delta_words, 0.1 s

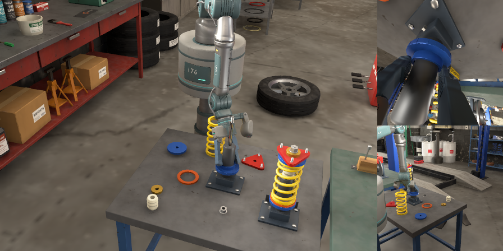R 211 861 1136, 26 74 -63, 93 0 38, 61. Base. Camera 972, 2 53 85, 100 -3 0

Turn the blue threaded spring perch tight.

R right 1 down 1 near 11 cw 19 tipleft 1 close 9 B500500500
